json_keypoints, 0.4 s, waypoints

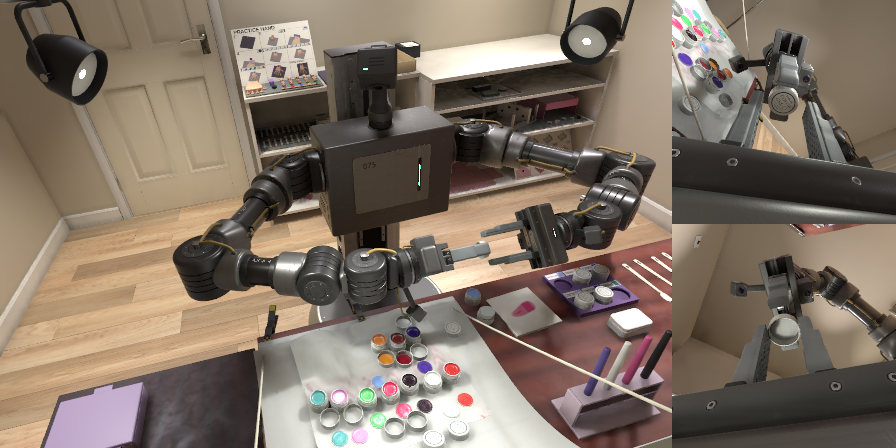R 534 2 151, 3 100 0, -71 2 -71, 30. L 535 34 151, -4 -100 0, -70 3 71, 41. Base. Camera 1029 -355 623, -81 17 -57, 26 96 -8
{"right": {"points": [530.2, -117.8, 151.0, 552.1, 1.5, 168.7, 516.4, 2.7, 133.1]}, "left": {"points": [539.1, 153.5, 151.4, 513.0, 34.4, 173.0, 556.1, 32.7, 129.6]}, "base": [0.0, 0.0, 0.000]}

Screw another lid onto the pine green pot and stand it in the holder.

{"right": {"points": [530.1, -117.4, 151.3, 550.8, 2.0, 167.8, 517.5, 3.0, 134.5]}, "left": {"points": [538.4, 142.8, 152.0, 512.5, 23.7, 173.7, 555.6, 22.1, 130.3]}}
